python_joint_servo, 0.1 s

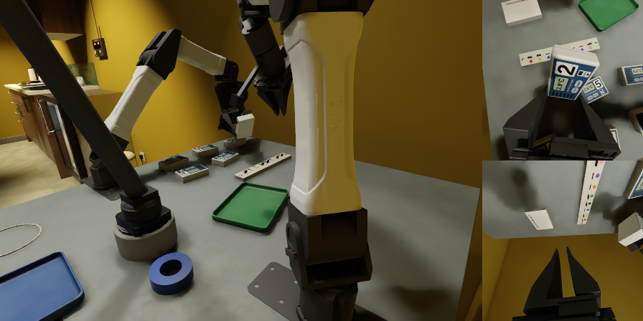R joints 49 13 80 65 119 39, 358 -49 981, 58 -6 -81, -3 99 -10, 15. L joints 6 41 70 80 55 62, 432 131 887, -22 -56 -80, -88 47 -9, 50. Camera -170 -369 1094, 71 60 -36, 64 -77 -4
right.servo_j([0.847, 0.218, 1.396, 1.129, 2.071, 0.685])
right.gripper.move(0.015)
left.servo_j([0.102, 0.720, 1.222, 1.394, 0.958, 1.085])
left.gripper.move(0.050)

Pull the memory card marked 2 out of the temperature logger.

right.servo_j([0.916, 0.233, 1.376, 1.084, 2.126, 0.733])
left.servo_j([0.084, 0.692, 1.310, 1.394, 0.881, 1.215])
left.gripper.move(0.040)
